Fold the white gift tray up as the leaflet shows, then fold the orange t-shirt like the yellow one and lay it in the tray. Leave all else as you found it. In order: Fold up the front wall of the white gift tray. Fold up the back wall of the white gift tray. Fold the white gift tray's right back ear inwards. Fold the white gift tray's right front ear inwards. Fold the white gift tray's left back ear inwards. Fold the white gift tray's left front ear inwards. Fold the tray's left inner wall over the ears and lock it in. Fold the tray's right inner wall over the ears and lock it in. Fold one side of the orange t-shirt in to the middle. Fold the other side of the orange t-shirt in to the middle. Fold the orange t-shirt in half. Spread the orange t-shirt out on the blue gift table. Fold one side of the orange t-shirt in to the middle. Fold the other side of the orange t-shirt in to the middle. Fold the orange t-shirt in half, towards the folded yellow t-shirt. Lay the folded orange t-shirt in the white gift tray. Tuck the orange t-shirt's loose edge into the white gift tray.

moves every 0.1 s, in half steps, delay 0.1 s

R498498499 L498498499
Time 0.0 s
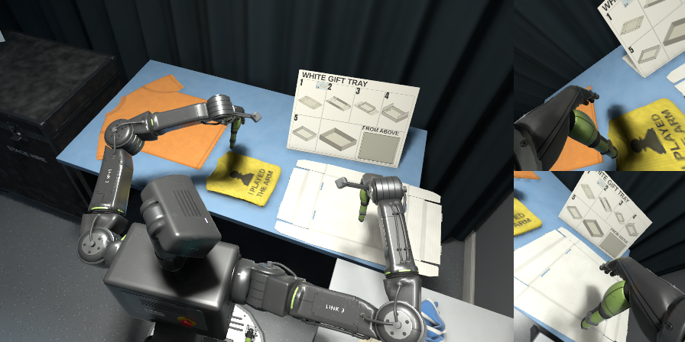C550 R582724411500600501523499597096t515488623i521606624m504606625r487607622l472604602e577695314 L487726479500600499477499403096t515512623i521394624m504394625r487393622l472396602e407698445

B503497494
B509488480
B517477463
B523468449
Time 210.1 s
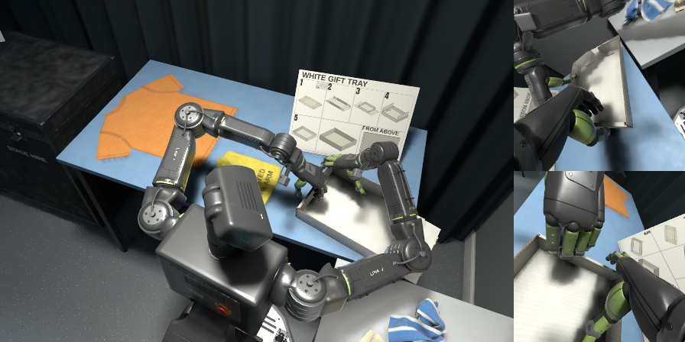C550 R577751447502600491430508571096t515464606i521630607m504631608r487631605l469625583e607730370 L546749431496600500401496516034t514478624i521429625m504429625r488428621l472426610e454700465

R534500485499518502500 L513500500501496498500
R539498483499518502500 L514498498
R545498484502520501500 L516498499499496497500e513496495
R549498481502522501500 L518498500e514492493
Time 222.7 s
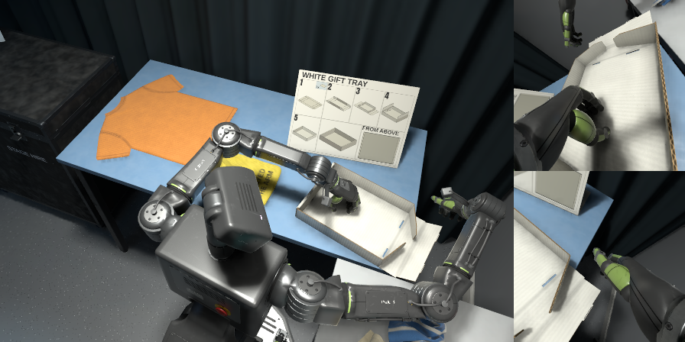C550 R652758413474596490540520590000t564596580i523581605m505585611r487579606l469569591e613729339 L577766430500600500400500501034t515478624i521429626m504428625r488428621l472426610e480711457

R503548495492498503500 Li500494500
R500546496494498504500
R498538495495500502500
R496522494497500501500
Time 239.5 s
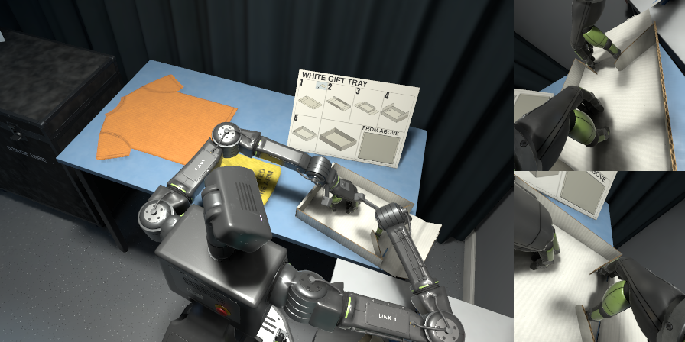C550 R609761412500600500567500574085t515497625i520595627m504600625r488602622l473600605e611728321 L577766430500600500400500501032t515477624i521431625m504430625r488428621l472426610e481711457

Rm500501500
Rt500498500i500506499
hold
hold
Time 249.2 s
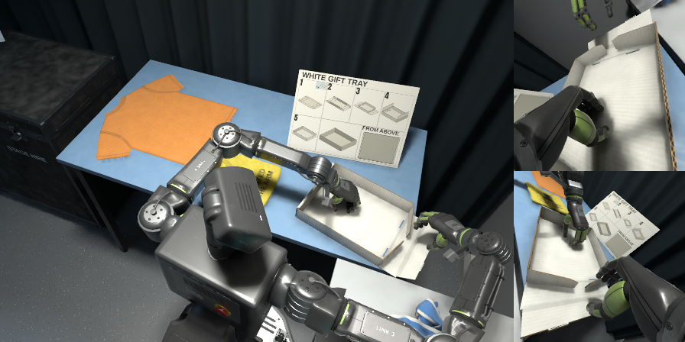C550 R631746394484597519465477591052t515513625i521580625m504580625r488581622l472582609e607723308 L577766430500600500400500501030t514476623i521431625m504430625r488428621l472426610e481711456

R510506487498472523500
R510508487499474522500
R510508489499478522500
R509508491498482519500 Lt501498500i500500501m500499500
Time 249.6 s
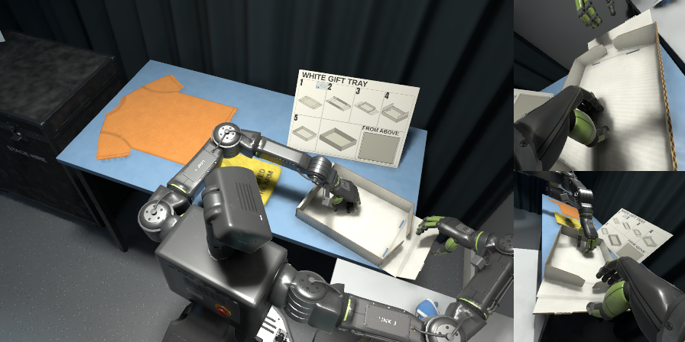C550 R633748391464593513451470582052t515513625i521580625m504580625r488581622l472582609e611727319 L577766430500600500400500501030t514476623i521431624m504430625r488428621l472426610e481711456

R505510494499486513500 L496524503
R502510496498490508500
R501512498497494505500
R499514502 Lt501498500i500498500
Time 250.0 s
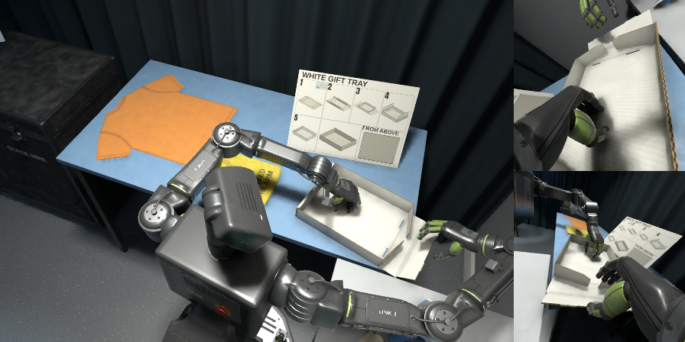C550 R634750388453588508446464576052t515513625i521580625m504580625r488581622l472582609e612729328 L577766430501600500400501501031t515476623i521432625m504430625r488428621l472426610e481711457

R499520502
R499526502 Lt500499501
R499530502 Lt501497500i500500501
R498534504 Lt501495500i500501500m500501500
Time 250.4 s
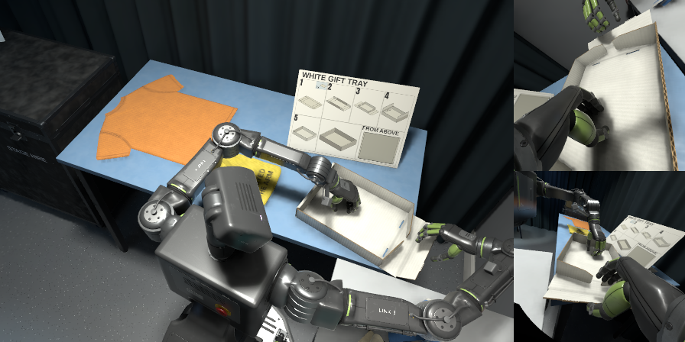C550 R634754388452588507445464576052t515513625i521580625m504580625r488581622l472582609e612730328 L577766430501600500400501501031t515476623i521431625m504429625r488428621l472426610e481711457

R498538504
R496538503 Lt501496500
R496532503e501502498 Lt501497500
R499522502
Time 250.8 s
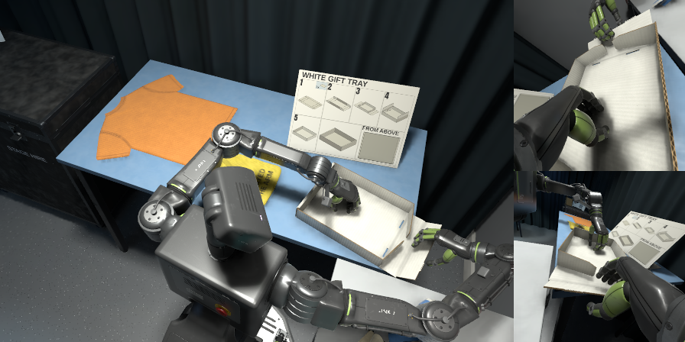C550 R633762389452588507445464576052t515513625i521580625m504580625r488581622l472582609e612733328 L577766430500600500400500501030t515475623i521431625m504430625r488428621l472426610e481711457

R499512502 Lt501498500i500500501
Lm500499500
hold
Lt500498500i500499500
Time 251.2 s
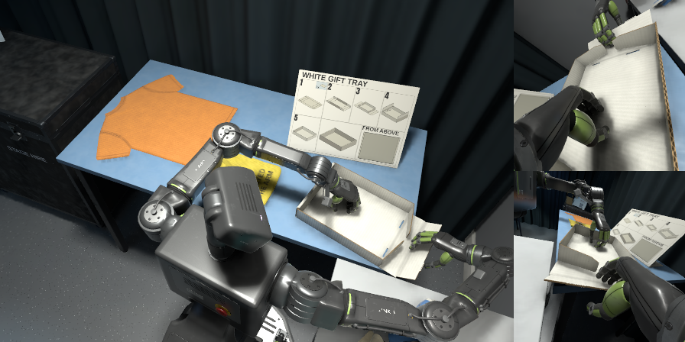C550 R633766389452588507445464576052t515513625i521580625m504580625r488581622l472582609e612733328 L577766430501600500400501501030t515476623i521432625m504430625r488428621l472426610e481711457

Lt500499500
R498500504 Li500498500
R493500506
R486498511 Lt501496500i500500501m500501500
R480498515 Lt501494500i500501500
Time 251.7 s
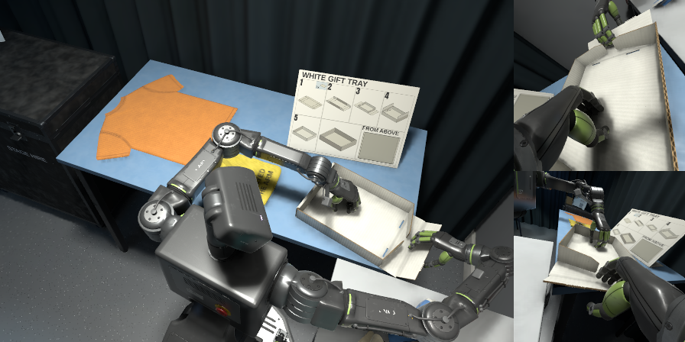C550 R632766389452588507445464576052t515513625i521580625m504580625r488581622l472582609e612733327 L577766430501600500400501501031t515476623i521431624m504430625r488428621l472426610e481711457

R475500519 Lt501493500i500502500
R474500519 Lt501495500i500501500
R476500518 Lt501497500i500501500
R479498517498500499500 L497526501t500498500i500500501m500499500
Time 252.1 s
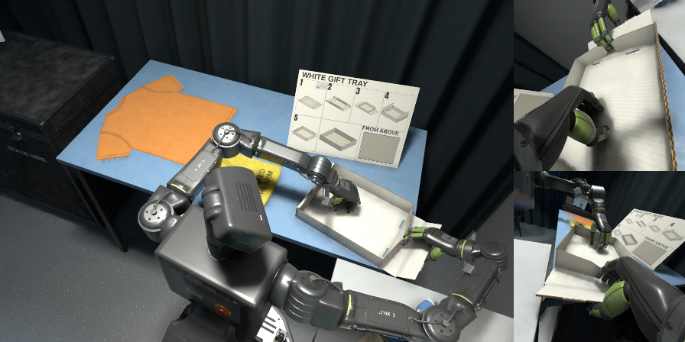C550 R627766393453588507445465576052t515513625i521580625m505580625r488581622l472582609e612733325 L577766430501600500400501501030t515475624i521431625m504430625r488428621l472426610e481711457

R482498516 Lt500499500
R487498514497498496500 Lt501500500i500499500
R490498513494496495500
R490496513489496490500t500501500m499501501 Li500498500
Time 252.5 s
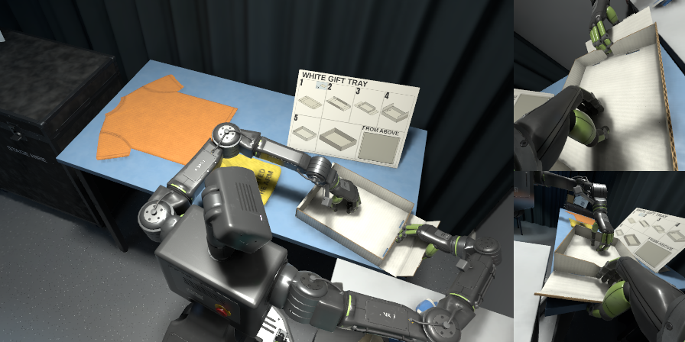C550 R624765395454589505443467576053t515512625i521580625m505580625r488581622l472582609e611732324 L577766430501600500400501501031t514476623i521432625m504429625r488428621l472426610e481711457

R489492515484494486500t500502500 Lt501498501
R490490513482492483500m498501500 Lt501495500i500501500m500501500
R490490513480490482500 Lt501494500i500502500
R489490515480490482500 Li500502500
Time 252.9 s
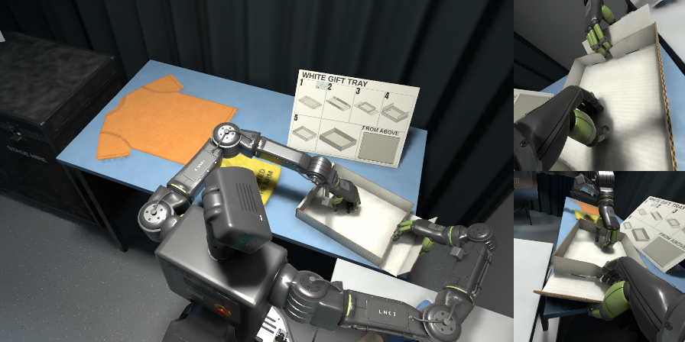C550 R622764396464593492437482576053t515512624i521580625m503581626r488581622l472582609e612731326 L577766430500600500400500501030t514475623i521431625m504430625r488428621l472426610e481711457

R489488515483492485500t500503500m501500500 Lt501495500
R486484516484492486500 Lt501496500i500501500
R487486514488494488500t500503500i500499500r500496500l500497500 Lt501498500
R490488513491496491500t500508500i500497500m500498500r500494500l500495500 Lt501499500i500499500m500499500
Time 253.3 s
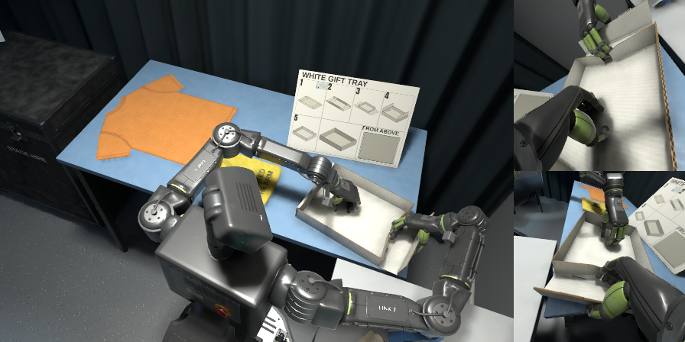C550 R620762398476595479432499573057t515509625i521580625m504581625r488581622l472582609e613730331 L577766430500600500400500501030t514475623i521431625m504430625r488428621l472426610e481711457

R493490510t500514499i499494500m500497500
R497494507498498499500t501521498i499492499m500496499 Lt501499501
Rt501522497i500493499m500496499 Lt501497500i500500501
Rt500516498i500499499m500499499 Lt501495500i500501500m500501500
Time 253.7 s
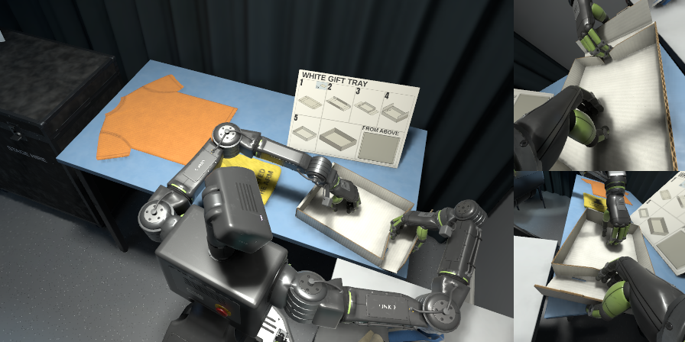C550 R619760398479595476431503572049t516511625i520573625m504577625r488575622l472577609e613730333 L577766430500600500400500501030t514476623i521431624m504430625r488428621l472426610e481711457

Rt500510499i500503500m500501500
Rt499506500i500505501m500503501
Rt499505500i500505501 Lt501496500
Rt499505500 Lt501497500m500499500
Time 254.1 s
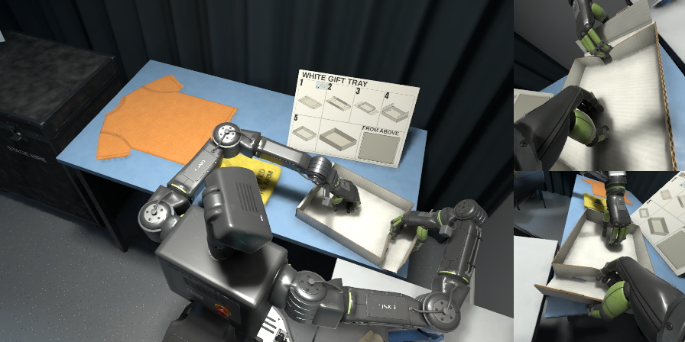C550 R619760398479595475431503572051t516510625i521575625m504578625r488575622l472577609e613730333 L577766430500600500400500501030t514475623i520431624m504431625r488428621l472426610e481711457

Rt500505500i500503500m500501500 Lt501498500i500500501
Rt500504500m500501500
hold
R495498506502500501500t499506500
R492498507506502501500t500510500i500498500m500499500 Lt501498500
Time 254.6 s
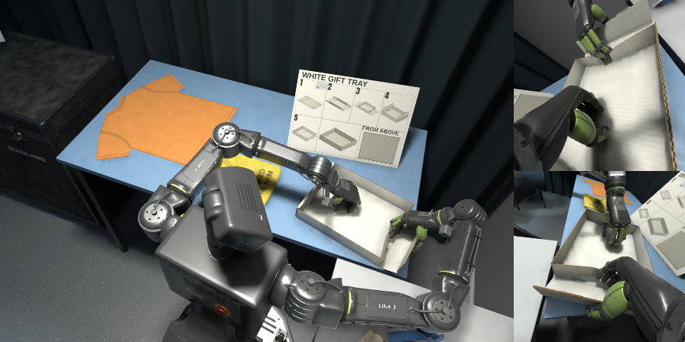C550 R619760399479595476431503572056t516509625i521579625m504580625r488575622l472577609e613730333 L577766430501600500400501501030t514476623i520432625m504430625r488428621l472426610e481711457

R489498510512504503500t500513499i500497500
R485496513516504503500t501520498i500494499m500497499 Lt501499500i501498500
R482492514521504503500t501526497i500493499m500496499 Lt501499501
R481490513523504502500m500497499
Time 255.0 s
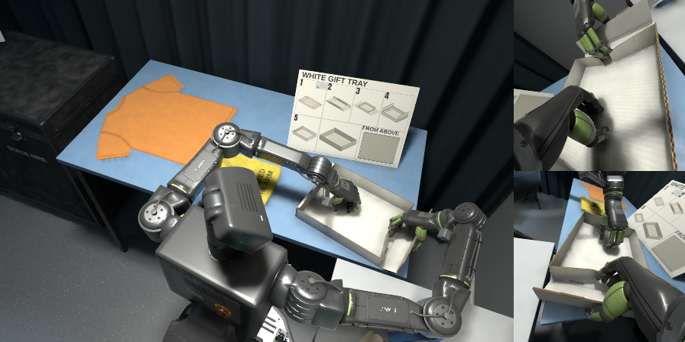C550 R618760400477596483433497574058t515504624i521575625m504578625r488575622l472577609e613730330 L577766430501600500400501501031t514477623i520432625m504430625r488428621l472426610e481711457

R480488515523502502500t502526498i500498500m500499500 Lt501496500i500499500
R479490517523502502500t502522498i500502500m500501500 Lt503493499i500501500m500501500
R479494517522502504500t502516500i500504501m500502501 L497524501
R477498516522502504500t501512500i500505501m500503501
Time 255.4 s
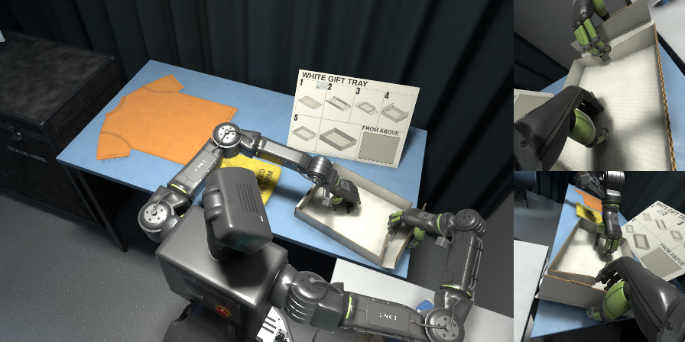C550 R615756401477597500434485574051t514507624i521571624m504576624r488575622l472577609e612729323 L577766430500600501400500501033t511478624i521431624m504430625r488428621l472426610e481711457

R481498513521502503500t501503501i500508501m500504501r500506500l500505500 Lt504492500
R485494508516502503500t501500500 Lt504493500
R490496507512500503500
R493498506508500502500t502505500 Lt503495500i500501500
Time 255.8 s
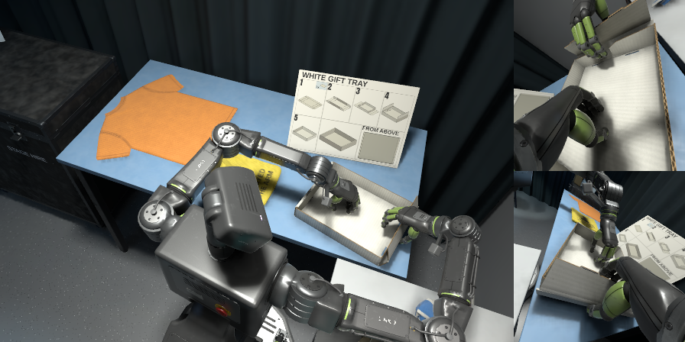C550 R612755404476596514436474572055t513509625i521579626m504580625r488580622l472581609e610728317 L577766430500600501400500501032t512477624i521431625m504431625r488428621l472426610e480711457

Rt503507500 Lm500499500
R496500505t503509500 Lt503496500i499500500
Rt503510500
Rt503511500
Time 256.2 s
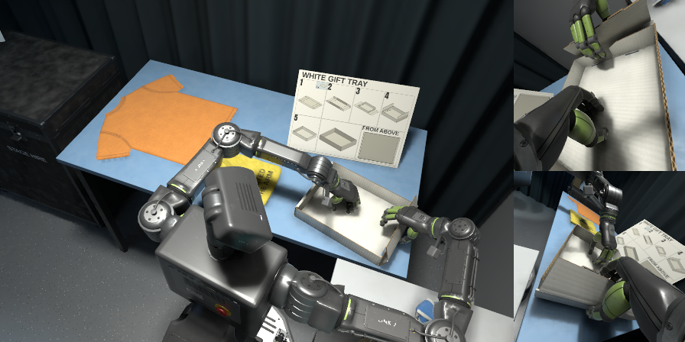C550 R611755404476595517436471571057t514508624i521580626m504580626r488581622l472582609e610728316 L577766430500600501400500501032t512478624i521431625m504430625r488428621l472426610e481711456

Rt504511500 Lt504495500
hold
hold
Rt503508500
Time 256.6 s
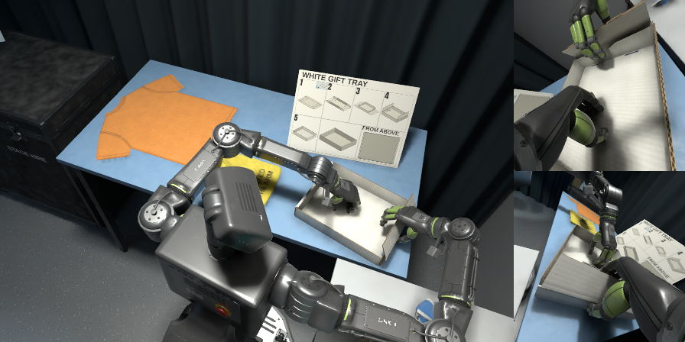C550 R611755404476595517436471571052t515513624i521580626m504580626r488581622l472582609e610728316 L577766430500600501400500501033t511478624i521431625m504430625r488428621l472426610e481711456

hold
hold
Rt503507499
Rt503504500i500502500m500502500r500502500l500502501
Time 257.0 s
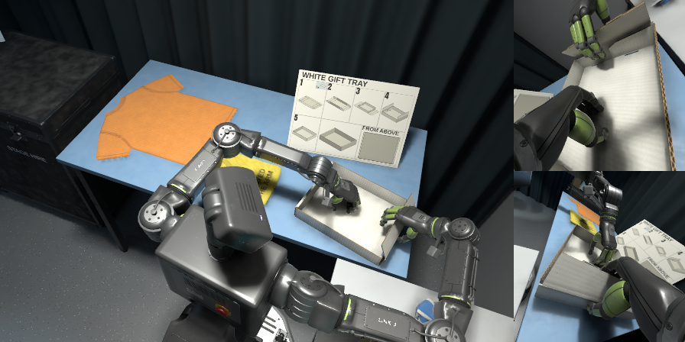C550 R611755404476595517436471571051t515514625i521580626m504580626r488581622l472582609e610728316 L577766430500600501400500502033t511478624i521431625m504430625r488428621l472426610e481711456

R496500505
R495500506t503503500l500502500
R492500507l501501500
R492500507499498502500t503504499
Rt503504499
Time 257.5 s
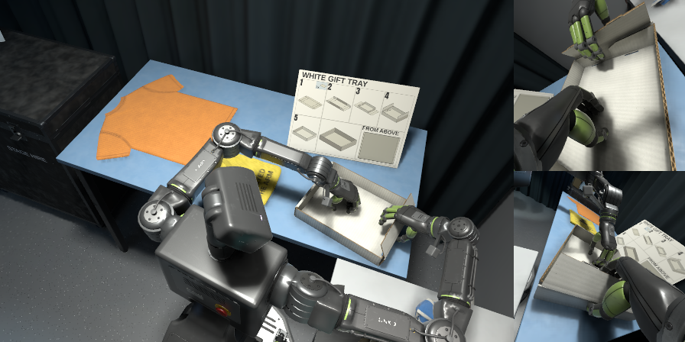C550 R610755405476595517436471571055t515512625i521582626m504582625r488583622l472585609e610728316 L577766430500600501400500501033t511478624i521431625m504430625r488428621l472426610e481711456

R496502505l500499500
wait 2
R498500504
hold
R500500500500500500500
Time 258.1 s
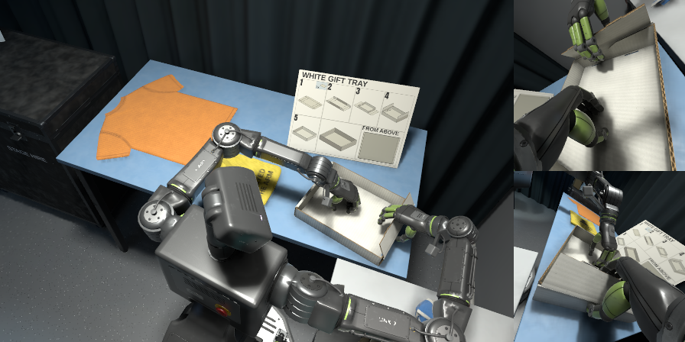C550 R610755405475595517435471570056t515511624i521582626m504582625r488583622l473585609e610728317 L577766430500600501400500501033t511478624i521431625m504430625r488428621l472426610e481711456

R505500498t502505501
R512500493503500499500t502505501
R519500487
R524496482501500498500
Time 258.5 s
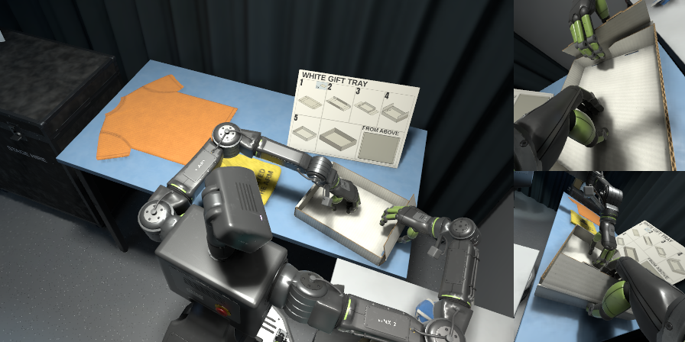C550 R612755404476595518435470570055t516512625i521582626m504582625r488583622l473585609e610728316 L577766430500600501400500501032t511478624i521431625m504430625r488428621l472426610e481711456

R526490481503500499500 Lt504494499i500501500
R529480480
R531472481502500501500t500501500 Lt504494500
R534466480504502500500 Lt504493500m500501500
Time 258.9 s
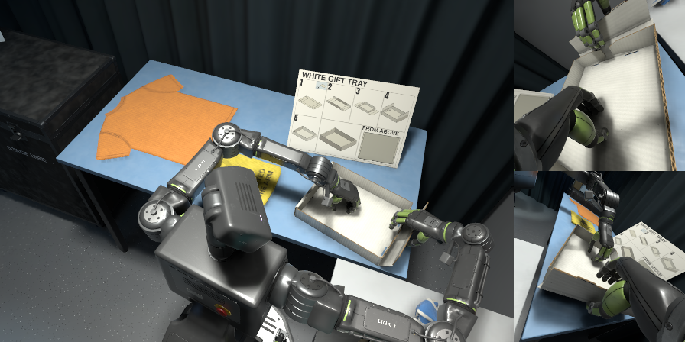C550 R618752399476595519435469569052t517515625i521582626m504582625r488583622l473585609e609727315 L577766430500600501400500501033t512478623i521431624m504430625r488428621l472426610e481711456

R536466479505506498500t498497500 Lt504491499i500502500
R539466478505508498500t498496500
R541468479504512500500 Lt504493499i500501500
R538480480504512500500 Lt504494500
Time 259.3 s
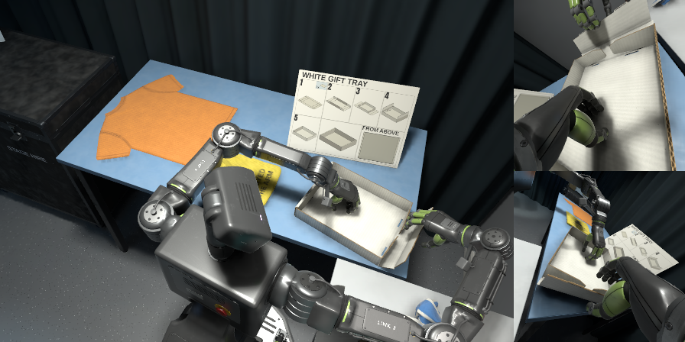C550 R626744395478594525438467571055t515512625i521582626m504582625r488583622l473585609e609726314 L577766430500600501400500501032t512478623i521431625m504431625r488428621l472426610e481711456

R536492479502510501500
R533506478500506500500 Lt504495500m500499500
R529516480498504499500
R522518486 Li500500501
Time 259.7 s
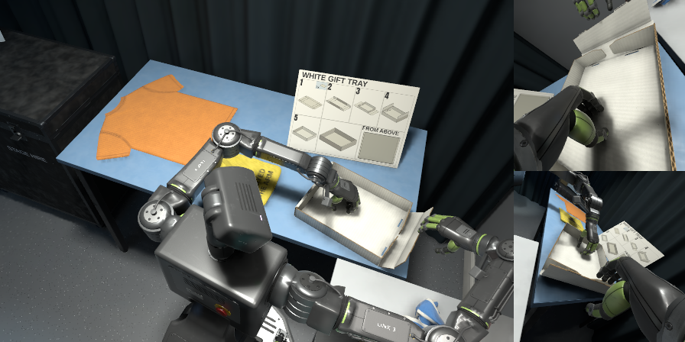C550 R634744389479594528443465574056t515511625i521582626m504582625r488583622l473585609e609725312 L577766430500600501400500501032t512478624i521431625m504430625r488428621l472426610e481711456

R513514491500502500500
R506508496
Lt503495500i500499500
Lt503496500
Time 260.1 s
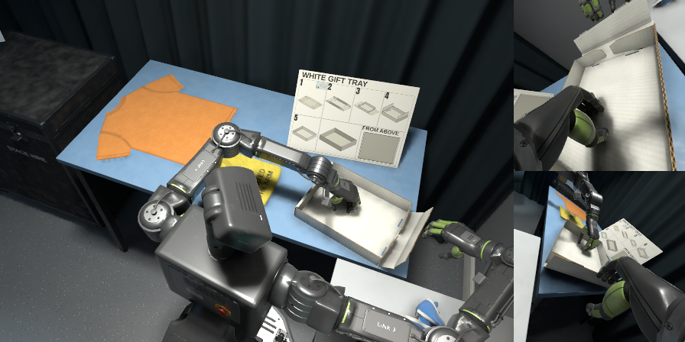C550 R636746387479594528444465575056t515511625i521582626m504582625r488583622l473585609e608725311 L577766430501600501400501501033t512478624i521432625m504430625r488428621l472426610e481711457

Lt503497500i500498500
hold
Lt503496500i500499500
R498502504t500504500i500495500m500495500r500495500l500496500 Lt504494500i500501500
R497506505 Lt504493500m500501500
R495512506i500495500m500495500r500495500l500496500
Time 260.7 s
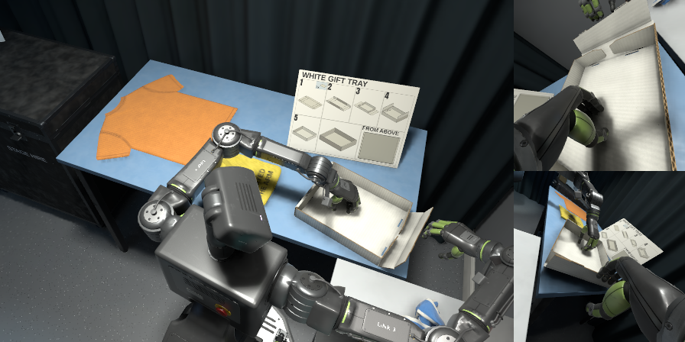C550 R636747388479594528444465575051t515513625i521580626m504580626r488580622l473582609e608725311 L577766430500600501400500501032t512478624i521431625m504430625r488428621l472426610e481711457

R490520511500498500500t500504500i500497500m500497500r500497500l500496500
R487520514500496500500t500505499i500497499
R483516518500496500500t500503500i500499500 Lt503496500i500500501m500499500
R480510519500494500500t500501500 Lt503497500
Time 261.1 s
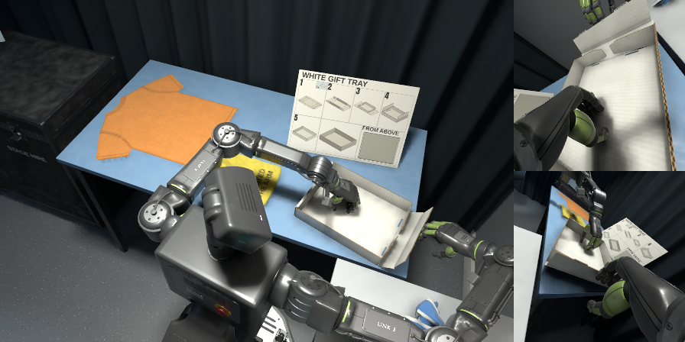C550 R634750390479594528443465574042t515518624i521575625m504575625r488576622l473578609e608725311 L577766430500600501400500501032t512478624i521431625m504431625r488428621l472426610e481711456

R479508521498492499500 Li500499500
R479502521498492499500 Lt503497500
R479492521500494500500 Lt503498500i500498500
R477490520500494500500 Lt503497500
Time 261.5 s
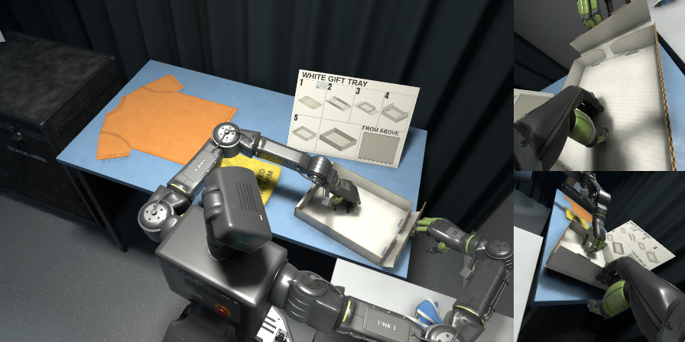C550 R630751393478594526439466571042t515518625i521575626m504575625r488576622l473578609e609726312 L577766430500600501400500501033t512478624i521431625m504430625r488428621l472426610e481711457

R478492518500494500500e504498506 Lt503495500i500500501
R478496518500494500500e505498509 Lt504493500i500501500m500501500
R478498518498494499500e504498506
R478500518 Lt504494500
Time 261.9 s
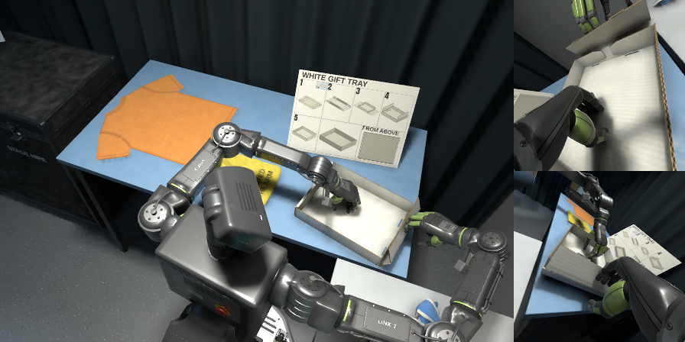C550 R625750397477594525436466568041t515518625i521574625m504575625r488576622l473578609e609726314 L577766430500600501400500501032t512478624i521431625m504430625r488428621l472426610e481711457

R480500519498496499500 Lt503495500i500500501
R481502517498496499500i501502500 Lt503497500i500499500m500499500
R481506517496496498500i501503500
R482510516 Lt503497500i500498500
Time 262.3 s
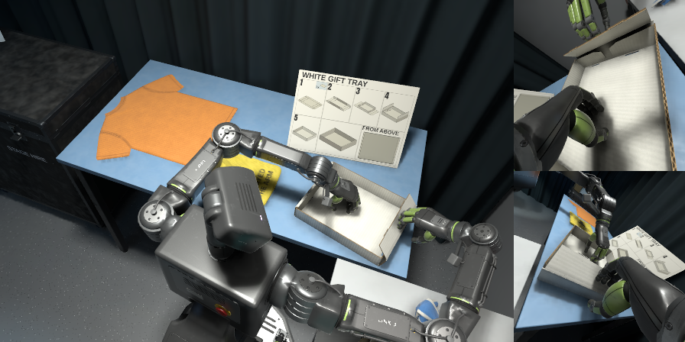C550 R620750401477594523433467567041t515518625i521573625m504575625r488576622l473578609e610726316 L577766430500600501400500501032t512478624i521431625m504430625r488428621l472426610e481711456

R482512514499498497500
R485514513499498497500 Lt503495500i500500501
R485514513496498498500i500502501 Lt504494500i500501500m500501500
R485514513496498498500
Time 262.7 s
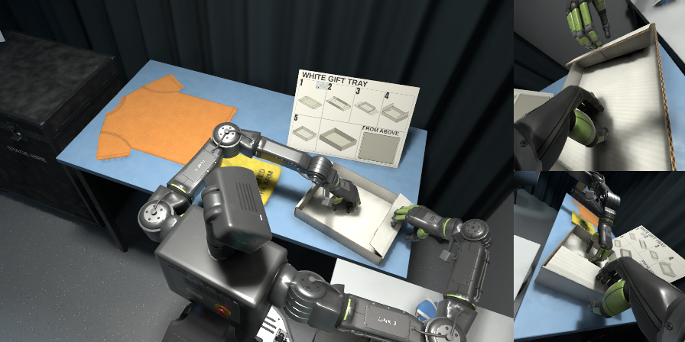C550 R617752403478595522432469566041t515518625i521574625m504575625r488576622l473578609e610727317 L577766430500600501400500501032t512478624i521431625m504430625r488428621l472426610e481711456

R485514513
R488514512497498496500i500504500 Lt503495500i500499500
R489514510495498496500 Lt503496500m500499500
R489512508495500496500i500500499m500503501 Lt503497500
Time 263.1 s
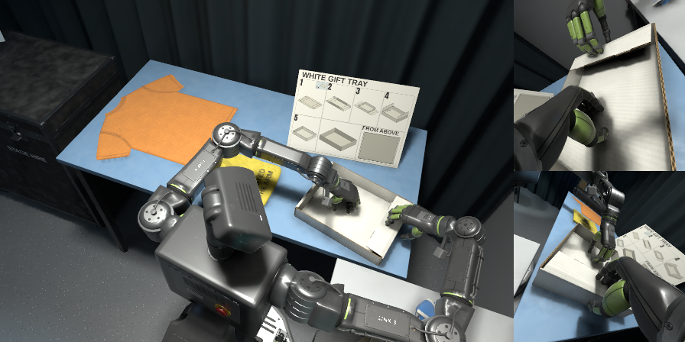C550 R614754405479596520431471566041t515518625i521577626m504573624r488576622l473578609e610727318 L577766430500600501400500501032t512478624i521431625m504430625r488428621l472426610e481711456

R492510507i500498500
R496508505496500498500m500504502 Lt503496500
Rm500504502 Lt504494499i500501500m500501500
Lt504493499
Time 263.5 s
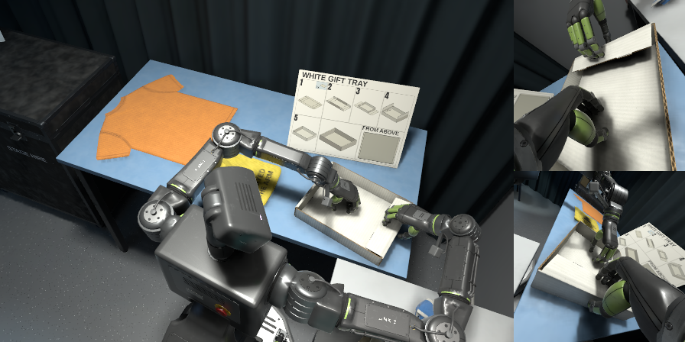C550 R613755406481596519430473566042t515518625i521576625m504574625r488576622l473578609e611728318 L577766430500600501400500501032t512478624i521431625m504430625r488428621l472426610e481711456

hold
Rm501503501
R501504503t500503499i500498499m501500500r500497500l500497500 Li500502500
R501506503497500496500t500510498i500495499m500497499
R498508504494498493500t501518496i500491499m500494499
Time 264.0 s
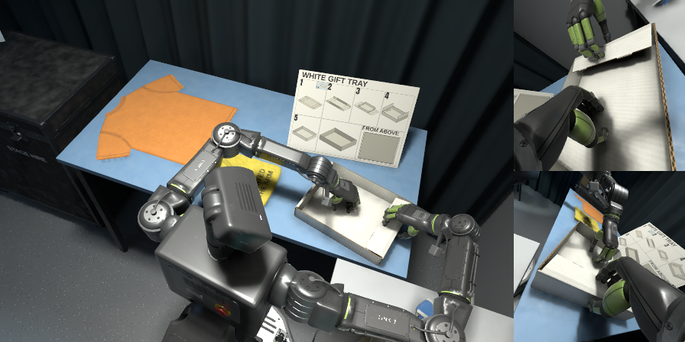C550 R613756406481596518430474566040t515520624i521574625m505576625r488575622l473576609e611728318 L577766430500600501400500501032t512478623i521431625m504430625r488428621l472426610e481711456

R497510505489498490500t502522494i500489498m500493498r500496500l500496500
R497510507488498488500t502519495i500491498m500494499l500497500
R494512508486496487500t501515497i500494499m500495500r500495500l500496500
R493514510486496487500t500509499i500498500m500497500
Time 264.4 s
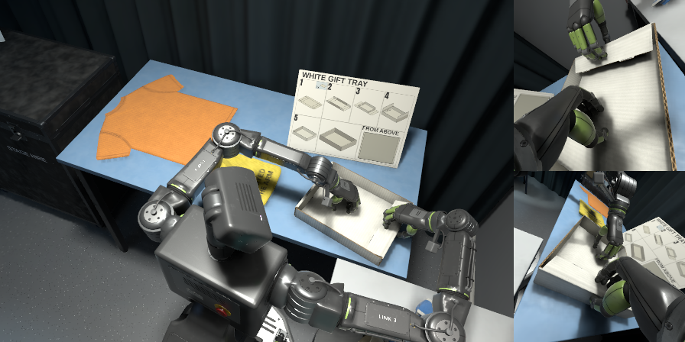C550 R613757406489599512428484567028t516527623i521568624m504572624r488570622l473572609e611728320 L577766430500600501400500501032t512478623i521431624m504430625r488428621l472426610e481711457

R494518508486498487500t500503500i500502501m500500501
R495520506488498488500t500503500
R497520505491498491500t500503500i500504501m500503502
Rt500502500m500501501 L499526502
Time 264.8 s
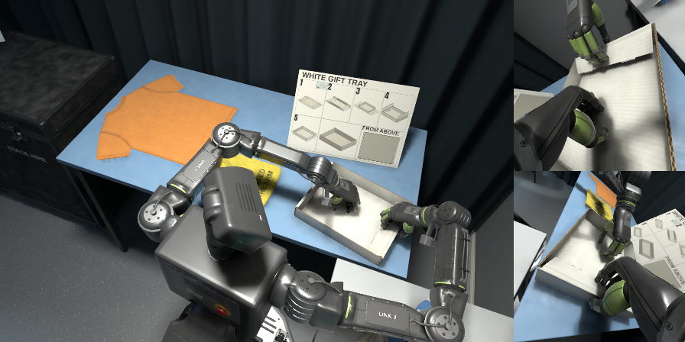C550 R613758407498600504425496566032t515523624i521569625m504571625r488568622l473570609e612728324 L577766430500600501400500501032t512478623i521431625m504430625r488428621l472426610e481711457

Rt500502500
Rt500502500i500501500
R502510501496500500500t500501500i500501500m500501500
Ri500501500 L497526501
hold
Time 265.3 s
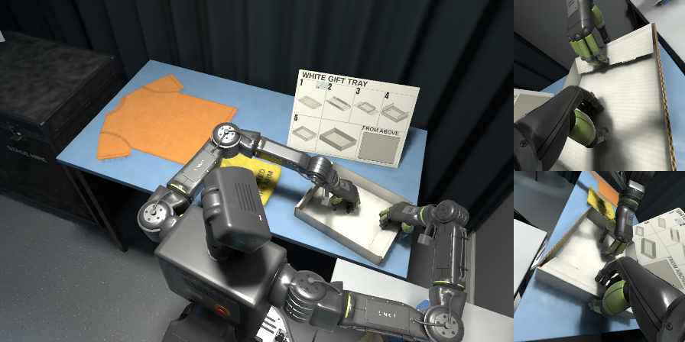C550 R612759407499600503425497566035t515521625i521571625m504572625r488568621l473570609e612728324 L577766430500600501400500501032t512478623i521431625m504430625r488428621l472426610e481711456

hold
R502510501496500498500t501508499i500497500m500498500
R501510498495500497500
R499514497490500493500
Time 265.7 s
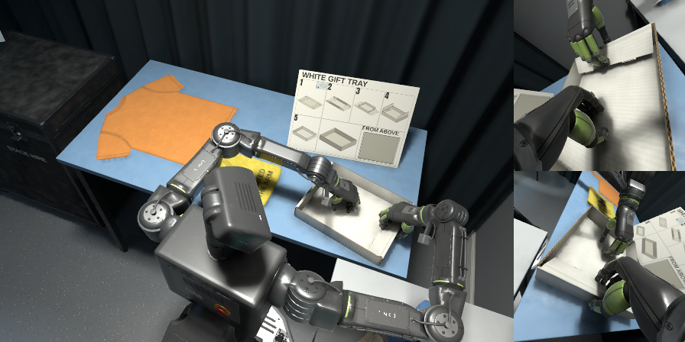C550 R612759407499600502425498566035t515522625i521571625m504573625r488568621l473570609e612728324 L577766430501600501400501501032t512478623i521431625m504430625r488428621l472426610e481711457

R497518496487500490500r500499500
R497520496485500489500
R500518496485500489500t501508498i500497499m500497499l500497500
R501516498489502490500
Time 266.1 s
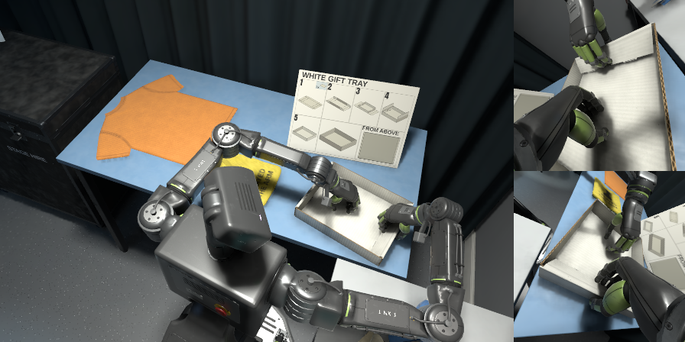C550 R612761406506600496425508566031t514524624i521569625m504572625r487569622l473570609e612728326 L577766430500600501400500501032t512478623i521431625m504430625r488428621l472426610e481711457

R503512499493502492500m500497500
Rt501506499i500498500r500498499
Rt501507499m500498500r500497499
Rt501508499i500498500
